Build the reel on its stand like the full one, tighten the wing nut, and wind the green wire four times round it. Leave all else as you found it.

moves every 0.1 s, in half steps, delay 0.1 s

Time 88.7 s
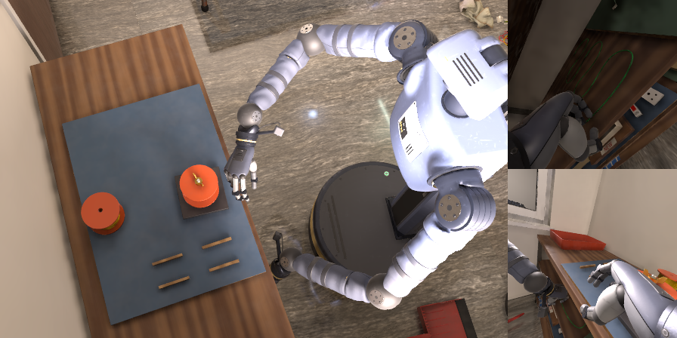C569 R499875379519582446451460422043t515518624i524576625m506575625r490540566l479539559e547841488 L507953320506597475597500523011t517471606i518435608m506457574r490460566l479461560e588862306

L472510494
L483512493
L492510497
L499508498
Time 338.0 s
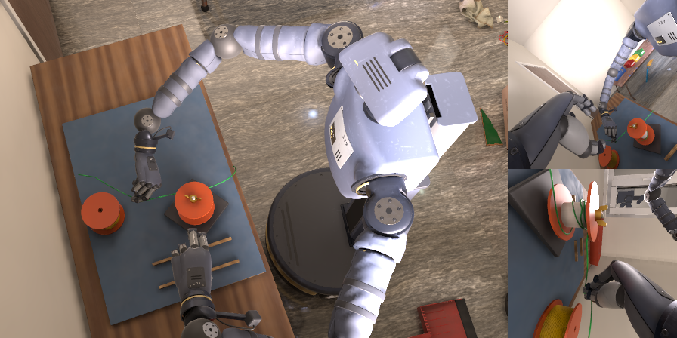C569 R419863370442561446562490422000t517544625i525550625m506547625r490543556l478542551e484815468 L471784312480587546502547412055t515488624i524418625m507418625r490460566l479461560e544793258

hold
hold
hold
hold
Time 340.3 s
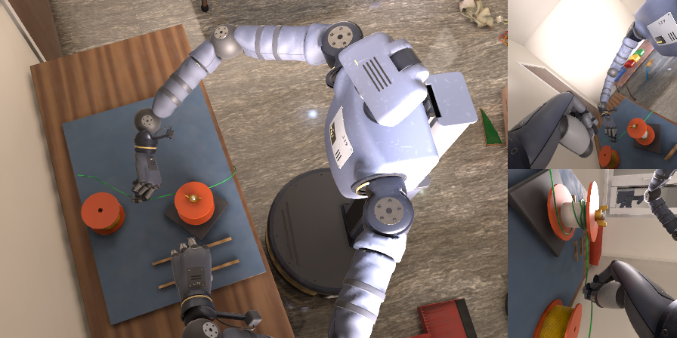C569 R419863370442561446562490422000t517544625i525550625m506547625r490543556l478542551e484815468 L471784312480587546502547412000t523454582i517449626m506457577r490460568l477461561e544793258

L502516521502488499500
L504528536502478499500i500501500l500500499
L506538548502468499500
L505544555504464498500
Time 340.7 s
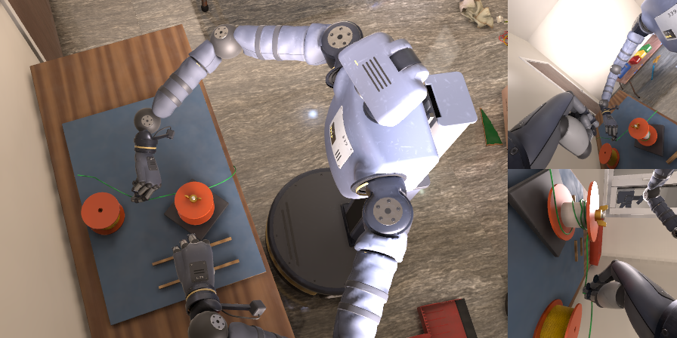C569 R419863370442561446562490422000t517544625i525550625m506547625r490543556l478542551e484815468 L471789318475586544513548413000t521455581i517452625m506457575r490460566l477462560e552795256

L506544557504464498500
L507546559504462498500
L505546560504462498500
L506544557504464498500
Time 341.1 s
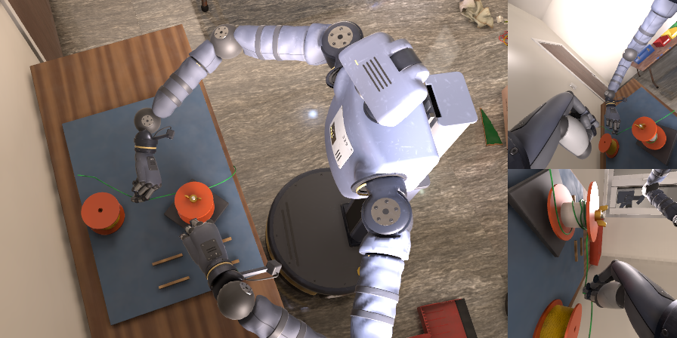C569 R419863370442561446562490422000t517544625i525550625m506547625r490543556l478542551e484815468 L472799331465586537538549422000t521455581i517452624m506457575r490460566l477462560e560795253

L505542555504466498500
L506540553504468498500
L505540551504468498500
L502538550504468498500
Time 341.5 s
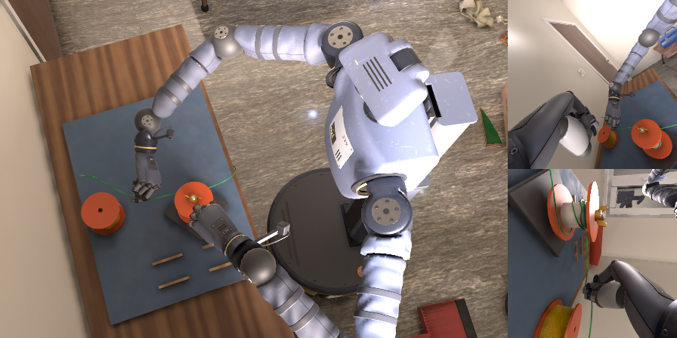C569 R419863370442561446562490422000t517544625i525550625m506547625r490543556l478542551e484815468 L474809343458586529557550435000t521455581i517452624m506457575r490460566l477462560e558796254

L490540552504466498500e435556526
L478542555504462498500
L472544561504462498500
L474544564504462498500
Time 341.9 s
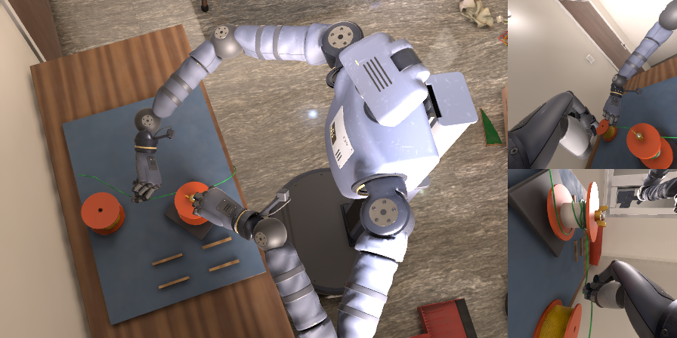C569 R419863370442561446562490422000t517544625i525550625m506547625r490543556l478542551e484815468 L471818354453586520573550453000t521455581i517452624m506457575r490460566l477462560e540810263

L491544567502460499500
L509544567502460499500
L526546561502462499500
L533546553501462497500e444558608
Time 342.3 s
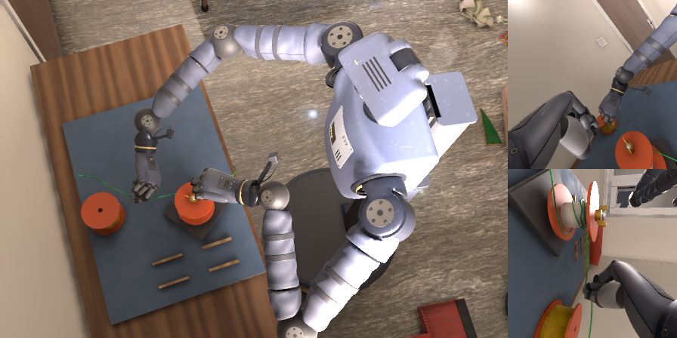C569 R419863370442561446562490422000t517544625i525550625m506547625r490543556l478542551e484815468 L471828369450586509583550477000t521455581i517452624m506457575r490460566l477462560e522827285

L527546549503462496500e454550610
L517546552503462496500e464546612
L509540549501466497500e475538604
L503534547502472499500e503552597
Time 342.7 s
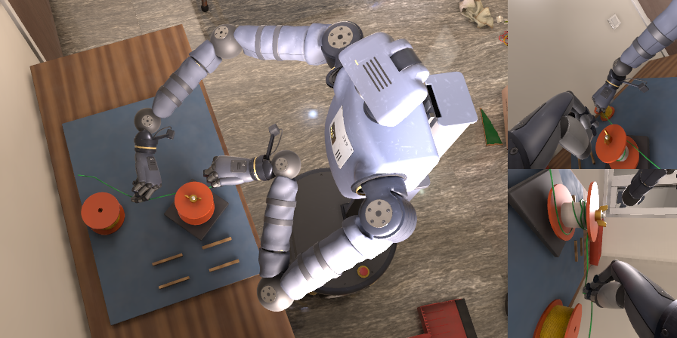C569 R419863370442561446562490422000t517544625i525550625m506547625r490543556l478542551e484815468 L476838380452587497587548503000t521455581i517452624m506457575r490460566l477462560e514837309

L501536542502474499500e544588603
L499546538501472497500e560586598
L495560531501474497500e561564577
L487572520500480500500e569558549
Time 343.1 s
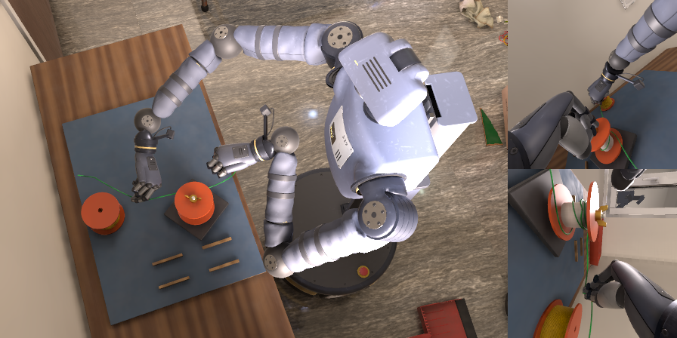C569 R419863370442561446562490422000t517544625i525550625m506547625r490543556l478542551e484815468 L476847389455588488585547522000t521455581i517452624m506457575r490460566l477462560e525853329

L481584507500484500500e572552529
L479586499500488500500e553534512
L481582498501490502500e531518500
L485572496501494502500
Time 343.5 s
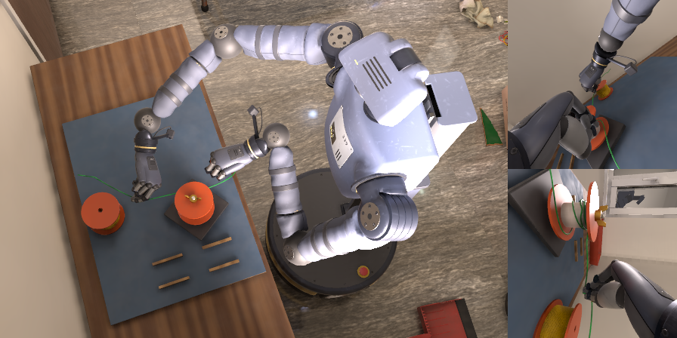C569 R419863370442561446562490422000t517544625i525550625m506547625r490543556l478542551e484815468 L472865390457589483582547532000t521455581i517452624m506457575r490460566l477462560e537861333

L492560497500496500500
L496550496
L498542496
L498534496
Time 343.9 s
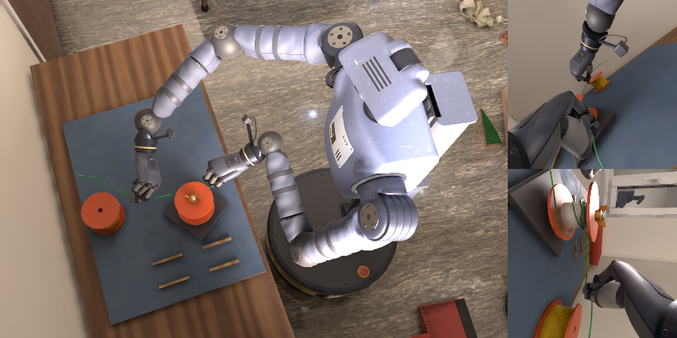C569 R419863370442561446562490422000t517544625i525550625m506547625r490543556l478542551e484815468 L471878389457588482581547535000t521455581i517452624m506457575r490460566l477462560e540863332

L499522498
L500510500
hold
hold
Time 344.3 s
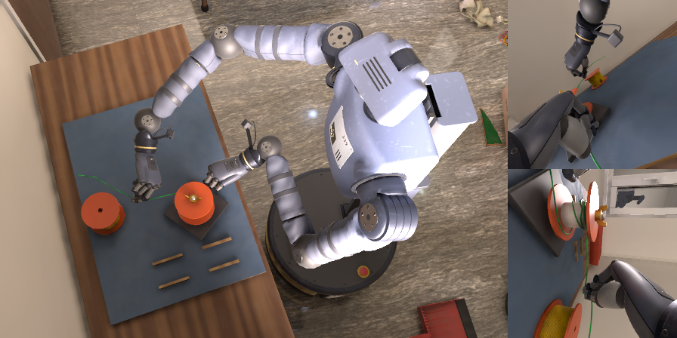C569 R419863370442561446562490422000t517544625i525550625m506547625r490543556l478542551e484815468 L470882389457588482581547534000t521455581i517452624m506457575r490460566l477462560e541864332

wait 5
L516498488500516500500
L531500473500532500500e514498415
L535500463500538500500e516490396
L531500460500538500500e520482396
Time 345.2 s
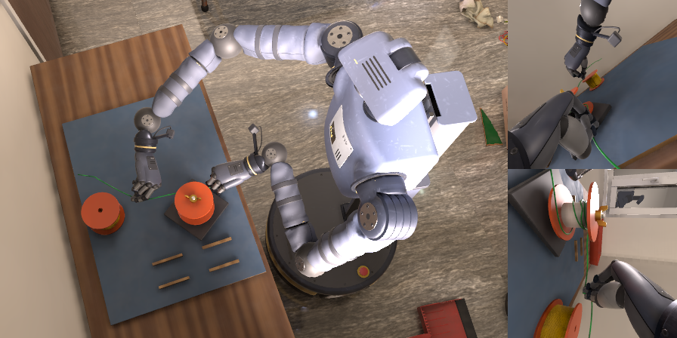C569 R419863370442561446562490422000t517544625i525550625m506547625r490543556l478542551e484815468 L475882386455588489586547521000t521455581i517452624m506457575r490460566l477462560e544863317

L524500459500538500500e520472396
L520500459500538500500e517462395
L516500456500538500500e517454395
L510500453500536500500e517444400
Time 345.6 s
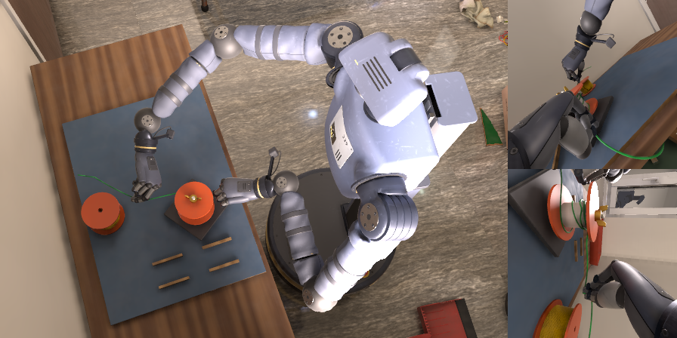C569 R419863370442561446562490422000t517544625i525550625m506547625r490543556l478542551e484815468 L480882377453588502588547495000t521455581i517452624m506457575r490460566l477462560e548855294

L504500454502536499500e516436405
L499500453502538499500e515432412
L497500453500538500500e515430421
L493500454500538500500e514428433
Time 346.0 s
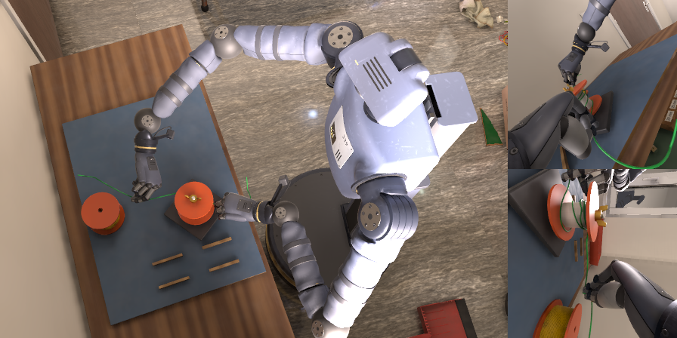C569 R419863370442561446562490422000t517544625i525550625m506547625r490543556l478542551e484815468 L481882367456588515583547471000t521455581i517452624m506457575r490460566l477462560e551840275

L488500457502538499500e509430446
L483500457502538499500e503434456
L480500459500538500500
L475500463500538500500
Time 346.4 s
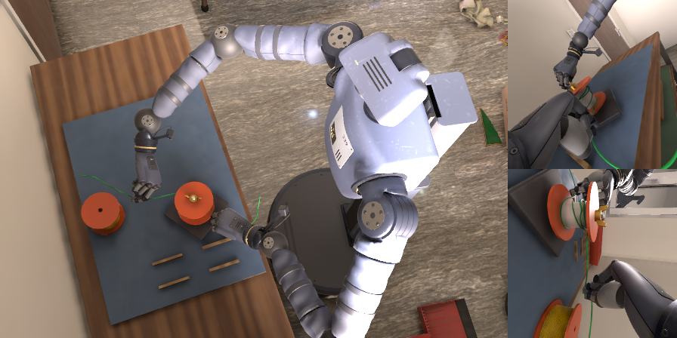C569 R419863370442561446562490422000t517544625i525550625m506547625r490543556l478542551e484815468 L478882358462588527572547448000t521455581i517452624m506457575r490460566l477462560e552826264

L471498468502538499500
L467498469502538499500
L462500472500538500500
L463500478500534500500
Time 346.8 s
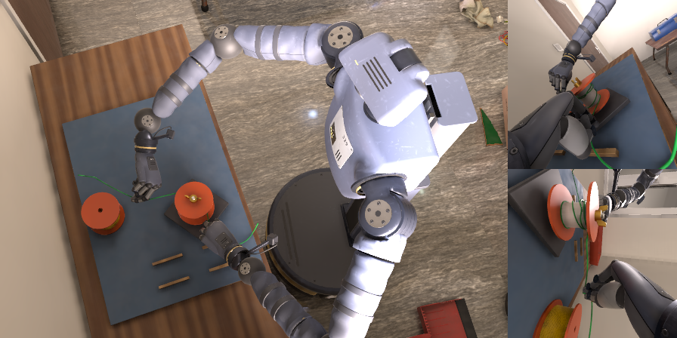C569 R419863370442561446562490422000t517544625i525550625m506547625r490543556l478542551e484815468 L472882351471588537554547430000t521455581i517452624m506457575r490460566l477462560e543814263

L478498486500522500500
hold
hold
hold
